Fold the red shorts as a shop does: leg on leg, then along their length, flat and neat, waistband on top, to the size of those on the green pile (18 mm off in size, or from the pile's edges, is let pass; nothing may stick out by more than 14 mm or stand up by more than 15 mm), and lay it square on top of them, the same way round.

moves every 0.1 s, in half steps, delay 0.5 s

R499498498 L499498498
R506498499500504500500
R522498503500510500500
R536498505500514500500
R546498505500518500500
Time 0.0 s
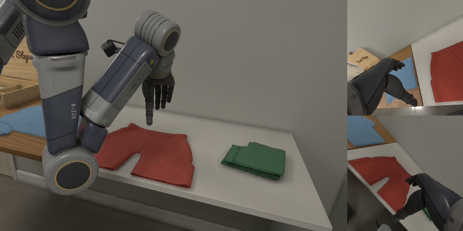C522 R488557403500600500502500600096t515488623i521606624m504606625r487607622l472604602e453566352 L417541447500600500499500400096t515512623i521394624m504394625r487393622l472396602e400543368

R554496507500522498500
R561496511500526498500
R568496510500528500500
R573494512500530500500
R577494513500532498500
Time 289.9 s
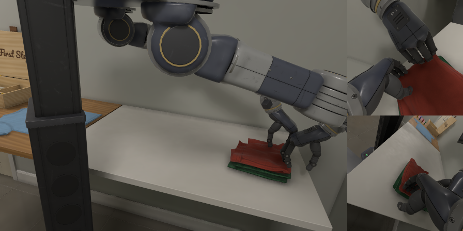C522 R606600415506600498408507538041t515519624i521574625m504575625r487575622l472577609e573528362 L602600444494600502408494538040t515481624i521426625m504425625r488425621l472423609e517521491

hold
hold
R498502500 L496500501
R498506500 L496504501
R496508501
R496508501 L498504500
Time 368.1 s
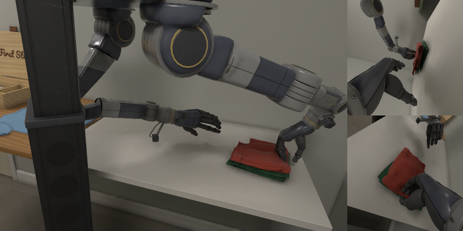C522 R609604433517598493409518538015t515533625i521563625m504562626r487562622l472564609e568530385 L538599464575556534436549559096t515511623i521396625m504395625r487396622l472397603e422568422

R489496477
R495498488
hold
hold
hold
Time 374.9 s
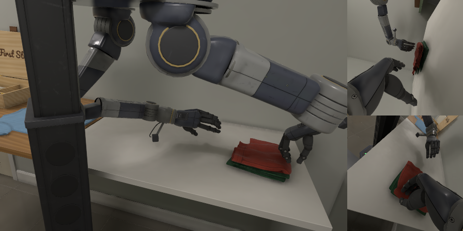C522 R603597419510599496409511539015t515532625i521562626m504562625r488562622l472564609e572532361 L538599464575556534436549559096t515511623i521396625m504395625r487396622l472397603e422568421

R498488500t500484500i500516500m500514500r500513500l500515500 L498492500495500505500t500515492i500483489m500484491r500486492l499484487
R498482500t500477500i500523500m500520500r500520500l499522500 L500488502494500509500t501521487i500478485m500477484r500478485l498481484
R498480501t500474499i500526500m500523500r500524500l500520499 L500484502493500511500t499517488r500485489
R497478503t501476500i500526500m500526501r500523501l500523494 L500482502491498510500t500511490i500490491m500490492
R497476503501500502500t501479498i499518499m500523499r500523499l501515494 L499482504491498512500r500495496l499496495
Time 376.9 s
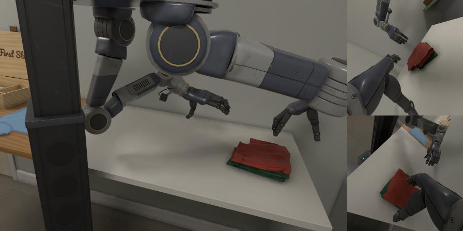C522 R602576424507600497408508538096t515488623i521606624m504606625r488607622l472604603e574523362 L539585471545588513418535545096t515536606i521370607m503370608r487370605l470377585e437580438

R493478519500500502500 L503486521488500514500
R492480517 L503488521489500512500
R494482517502500500500 L503488521491498510500
R494484515 L502490519493498511500
R494486515 L501492515493500511500
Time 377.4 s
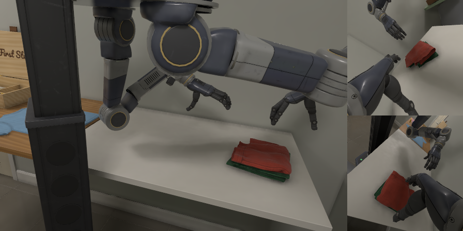C522 R600569429506600498408507539096t515488623i521606624m504606625r488607622l472604603e574519366 L539581476529596503412525541096t515536606i521370607m503370608r487370605l470377585e449583455

R495490511 L500494510494500507500
hold
R496498499
hold
hold
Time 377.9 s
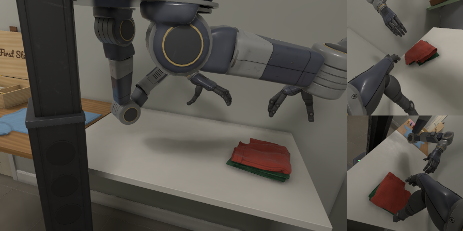C522 R599565434505600498408505539096t515488623i521606624m504606625r488607622l472604603e574517370 L540578482518598495409518538096t515536606i521370607m503370608r487370605l470377585e458582467

hold
hold
hold
hold
hold
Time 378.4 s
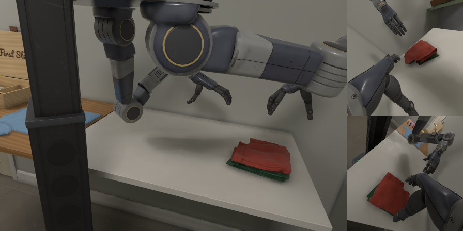C522 R599564435505600498408505539096t515488623i521606624m504606625r488607622l472604603e574516371 L540578483516598493409517538096t515536606i521370607m503370608r487370605l470377585e460582470

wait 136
R494502501t500506501i500495501m500497500r500498500l500498501 L498506489
R491504504t500515501i500485501m500489500r500489500l500491504 L499516479501502502500
R491506504t500516501i500485501m500488500r500488500l500490505 L497522470
R490508506499500498500t500513500i500488500m500488500r500488500l500488504 L498524467501502502500
R488510507t500513500i500488500m500488500r500488500l500487502 L498526465503502503500
R488510507t500514500i500488500m500488500r500488500l500487501 L496530464503502505500
R488510507499500498500t500514500i500488500m500488500r500488500l500489500e499502504 L498534465501502504500
R488512507t500511500i500488500m500488500r500488500l500490500e500498502 L498538465501502504500
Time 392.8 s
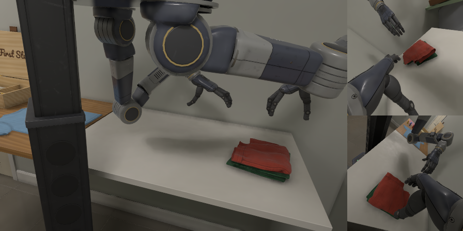C522 R598565436505600498408505539084t515498624i521595626m504599625r488600622l473596607e574517371 L540580480515599494409516539096t515536606i521370607m503370608r487370605l470377585e459582469

R486512509500500498500t500509500i500488500m500488500r500488500l500489500 L498540467503502505500
R486512509500500498500t500509500i500487500m500488500r500488500l500489500 L499540469503502505500
R486514509499500498500t500509500i500494500m500488500r500488500l500495500 L499540471
R486516509499500498500t500503500i500495500m500495500r500495500l500496500 L500538475501502502500
R486518509499500496500t500504500m500495500r500495500 L501538478503502505500
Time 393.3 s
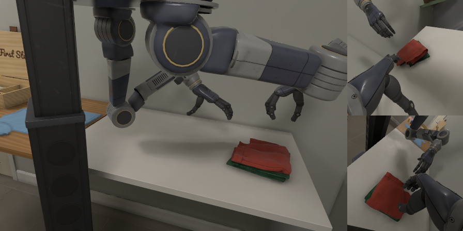C522 R596568438507600497408508539044t515519624i521576626m504580625r488581622l473577610e574518371 L540589471511599495409512540096t515536606i521370607m503370608r487370605l470377585e454583462

R487518509t500503499i500496499m500499500 L500536482503502505500
R487516509499500498500t501511497i500493498m500497499 L499536485501502504500
R486516509499500498500t500503499i500498499m500499499 L500532490501502502500
R486518509499500498500t501506498i500497499m500498499 L502530490501502502500
R487518509499500496500t500495502i500504501m500499501 L502526492501502502500
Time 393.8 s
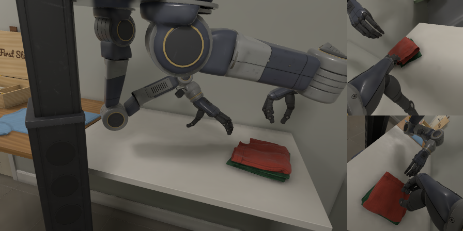C522 R592572441509600496408510539019t515530624i521563626m504565625r488565622l472565610e574520372 L540600463507600497410508542096t515536606i521370607m503370608r487370605l470377585e449584456

R488518507t500499500i500501500m500500501 L501522496501502502500
R488518507500500498500t500504499i500499500m500499500 L500518498501502502500
R488518507499500498500t500497501i500502501m501500500 L503516497
R488518507m501500500 L505514495
R490518506499500496500m500500501 L507510496
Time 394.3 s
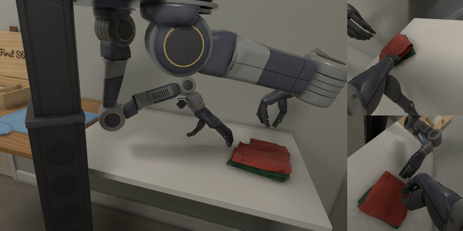C522 R589577443512599495409513538007t516538622i521557624m504562624r488562622l472564610e573522373 L540609460503600499410503544096t515536606i521370607m503370608r487370605l470377585e447584454

R490518506m499500500 L507504498
R491518504 L507500498
R493518504499500498500e498500508 L507498496
R493516504 L507498496
R493514504499500498500 L507500498
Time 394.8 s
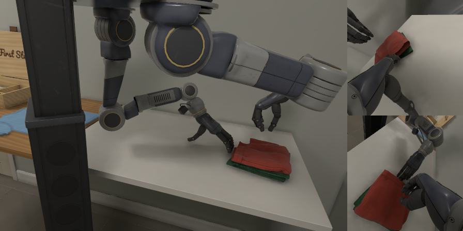C522 R587582445514599494409515538013t515533624i521561626m505561625r488562622l472564610e573525374 L542614459501600499411502545096t515536606i521370607m503370608r487370605l470377585e448584454

R493514502 L505500497
R495512503500500498500 L503498495
R495512503501500496500 L503498497
R493512502 L505500497
R494510501
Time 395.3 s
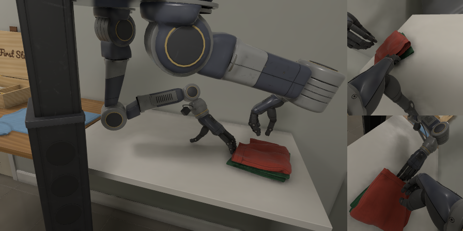C522 R585587447516598492409518538014t515532625i521561626m504561625r488562622l472564610e572526375 L544614458502600499411502545096t515536606i521370607m503370608r487370605l470377585e449584456

R496508501498500500500
R498504501 L498498500m501500500
hold
hold
R496514499502500499500
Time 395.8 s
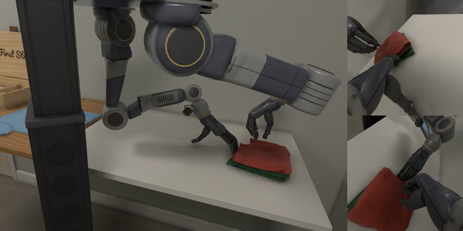C522 R584591448518598492410520538014t515532625i521561626m504561625r488562622l472564610e571528376 L546614457501600499411502545096t515536606i521371607m503370608r487370605l470377585e450584457

R494530499
R494538499500500498500
R496540499
R498534500
R498528500
